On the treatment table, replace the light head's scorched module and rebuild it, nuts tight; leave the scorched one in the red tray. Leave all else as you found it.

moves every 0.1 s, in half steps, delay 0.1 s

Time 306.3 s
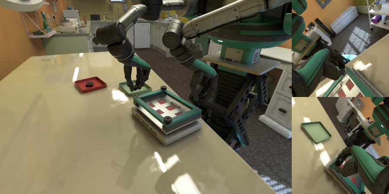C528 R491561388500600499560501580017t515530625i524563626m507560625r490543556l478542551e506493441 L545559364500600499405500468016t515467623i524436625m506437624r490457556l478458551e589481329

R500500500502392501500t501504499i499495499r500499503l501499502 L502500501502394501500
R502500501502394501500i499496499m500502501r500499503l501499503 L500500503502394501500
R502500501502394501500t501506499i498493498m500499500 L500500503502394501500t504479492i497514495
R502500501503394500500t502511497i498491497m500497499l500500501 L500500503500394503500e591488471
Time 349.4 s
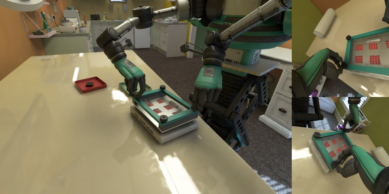C528 R490569388499600499585500447010t513532623i523557624m506556622r490543556l478541551e497505473 L544568364501600499541501591004t510460621i523436626m506446623r490457556l478458551e593473329

R505498511501496498500t503497501i501509502m500511503r500497504l501497503 L492498504502494501500t505510502i501498499m501489502r500502506l501501502
R504496512500492500500t503489502i501514502m500516503r500498508l501497506 L490496503502492501500t505517503i501492500m501483503l501502507
R502496514500488500500t503488501i501513501m500514502r500499505l501498507 L490496503502490501500t506518502i500491500m501486502r500501508l500502505
R499498516502480501500t503489501r500500503e502492490 L492498504t506514501l500501503
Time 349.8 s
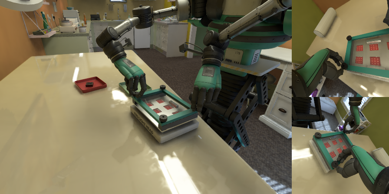C528 R490568389500600499586500449021t512529624i523565625m506565625r490540560l479539554e497505474 L544567364500600500539500592019t511469623i524434625m506436625r490459560l479459554e592473329

R496498512502470501500t502494500i500503500r500500502e503492475 L496502502500494500500t502506500m500497500l500500502
R498498506500452500500t500499500r500500502e505494455 L496502499t500501500
R500504503503436500500r500500502 L501506498500496500500t499498500
R500500497502428501500t499502500r500500502 Ll500500501
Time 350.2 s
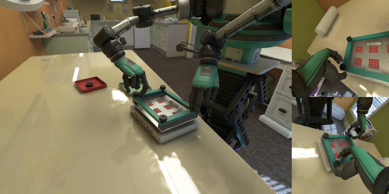C528 R490568391500600499595500470039t516519624i524573625m506573625r490541564l479539559e498504469 L542567364500600500535500594038t516481624i523427625m507428625r490460566l478460558e590473330

R500502497502428501500
R500502500502430501500t500501500
R502502501502434501500 Ll501501501
R502502501500446500500
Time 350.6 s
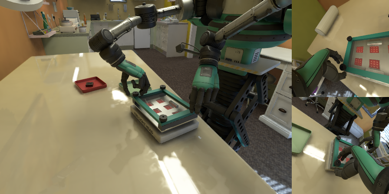C528 R490569391500600500597500522037t515521624i524573625m506573625r490540566l479539559e501503454 L542568364500600500534500594037t515479624i523427625m507427625r490460566l478460559e590473330

R500502500500464500500
R500502500502482501500
hold
R500500500
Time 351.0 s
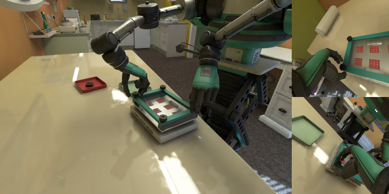C528 R490569391500600500587500549037t515521624i524573625m506573625r490540566l479539559e504503447 L542568364500600500534500594037t515479624i523427625m507427625r490460566l479461560e590473330

R500500500500500500500
hold
hold
R500500503
R502498504
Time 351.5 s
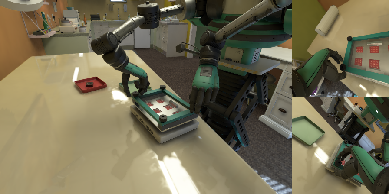C528 R490569391500600500587500550037t515521624i524573625m506573625r490540566l479539559e504503447 L542568364500600500534500594037t515479624i523427625m507427625r490460566l479461560e590473330

R504498505
R504498505
hold
hold
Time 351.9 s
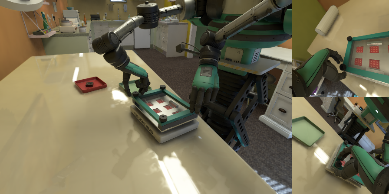C528 R491569392500600500587500550037t515521624i524573625m506573625r490540566l479539559e503503449 L542568364500600500534500594037t515479624i523427625m507427625r490460566l479461560e590473330

R500500500
hold
Rt500502500i500498500m500498500 Lt500498500i500501500m500502500
R500500500500502500500t500508500i500493500m500492500 L499500502500502500500t500492500i500507500m500508500
R500500500500504500500t500506500i500494500m500494500 L499500502500504500500t500489500i500511500m500511500
R500498500500506500500t501507499i500497500m500497499r500500499 L499500502500506500500t500494499i500502500m500503499
R502498501500510500500t500501500i500499500m500498500r500499500 L499498502500508500500t501488497i500503499m499504498r500500497l500500498
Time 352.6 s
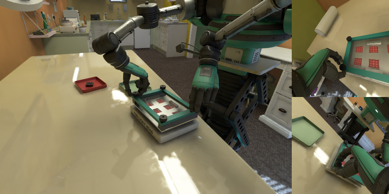C528 R490569392500600500587500549026t515526624i524567625m506567625r490540566l479539559e503503449 L542568364500600500535500594025t515474625i523433625m507434626r490460566l479461560e590473330

R500500500500518500500t500503500i500495500m500495500 L500498500500506500500t502479493i499506497m499506496l500500497
R500500500500532500500t500498500m500496500 L500500500500504500500t502478492i499509497m499508496r500500497l501500497
R500500500497554500500t500501500i500499500m500499500r500501500 L497498498t502477492i499509498m500509497r500500497l501499497
R500500500498572499500t501511497i499497498m500497498r500501498l500501499 L497498498500502500500i499509498r500500497
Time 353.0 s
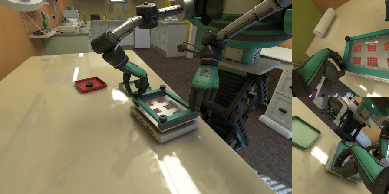C528 R491569392500600500593500536021t515528624i524563625m506564625r490540566l479539559e502503452 L542568365500600500539500592017t515469623i523436624m506438623r490460563l479461557e591473330

R500498500498566499500t502521494i499493497m500493496r500500497l500500497 Lr500500497l500500498
R502498501500548500500t503525491i498490496m500490495r500500497l501500497 Lt503478492m500507497r500500497l500500498
R503498500500526500500r500500497l501500497 Ll500500498
Ri498491497m499490496r500500497l501501497 Lr500499497l500499498
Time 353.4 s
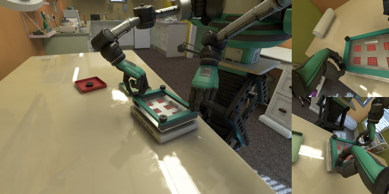C528 R490569392499600500600501491017t512530624i524562624m507563624r490540563l479539557e499505463 L542568365501600500540500591016t515469624i523437624m506439623r491460560l479461554e591473330

Rt507524492m499489496r500500497
Rt508524492r500500497l500500498
Rr500500497l500500498 Lr499499499l500499499
hold
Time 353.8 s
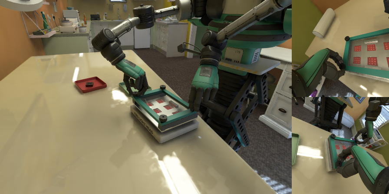C528 R490569392500600500599500487017t511530624i523561624m507562624r490540560l479540554e498505465 L542568365501600500540500591016t515469624i523437624m506439623r491459557l479460552e591473330

hold
R503498500500508500500t509524492r499501498l500501499 Lt504477492r500498499l500499499
R503498500498522499500
R503498500498540499500
